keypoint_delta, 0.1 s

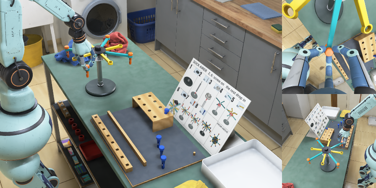R -264 913 1588, 13 98 12, 85 -4 -53, 21, tips 0 -18 146, 15 10 147, -16 9 146. Base. Camera 1158, 0 56 83, 100 0 0

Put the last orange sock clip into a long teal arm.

R501493500493501502505501496t500496500i504502500m497502500 B500500500
